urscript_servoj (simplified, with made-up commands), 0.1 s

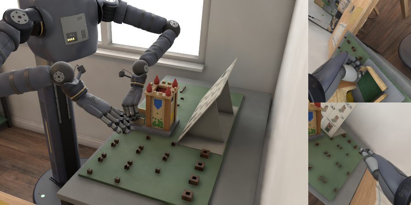R joints 49 58 -49 110 65 -65 13, 541 -240 215, 0 1 -100, 86 50 1, 29, tips 56 104 74, 27 143 97, 4 154 102, -17 145 98, -40 123 86. L joints 66 45 -104 120 45 -39 4, 387 66 58, 18 8 -98, -14 99 6, 2, tips 15 -39 124, 21 -57 125, 4 -54 125, -12 -51 121, -27 -53 110. Torso joints 765. Base. Camera 1214 -785 784, -56 68 -48, 76 65 2
right: servoj([0.8631, 1.0204, -0.8508, 1.9230, 1.1294, -1.1316, 0.2333])
right: rq_move(177)
right: set_thumb([0.056, 0.104, 0.074])
right: set_index([0.027, 0.143, 0.097])
right: set_middle([0.004, 0.154, 0.102])
right: set_ring([-0.017, 0.145, 0.098])
right: set_little([-0.040, 0.123, 0.086])
left: servoj([1.1523, 0.7795, -1.8209, 2.0883, 0.7799, -0.6886, 0.0685])
left: rq_move(251)
left: set_thumb([0.015, -0.039, 0.124])
left: set_index([0.021, -0.057, 0.125])
left: set_middle([0.004, -0.054, 0.125])
left: set_ring([-0.012, -0.051, 0.121])
left: set_little([-0.027, -0.053, 0.110])
set_torso([0.765])
set_base([0.000, 0.000, 0.0000])

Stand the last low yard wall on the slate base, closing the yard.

right: rq_move(176)
right: set_middle([0.004, 0.153, 0.102])
right: set_ring([-0.017, 0.144, 0.098])
right: set_little([-0.040, 0.122, 0.086])
left: servoj([1.1447, 0.7753, -1.8211, 2.0814, 0.7716, -0.6855, 0.0698])
left: rq_move(255)
left: set_thumb([0.014, -0.051, 0.120])
left: set_index([0.021, -0.049, 0.122])
left: set_middle([0.004, -0.051, 0.123])
left: set_ring([-0.012, -0.048, 0.120])
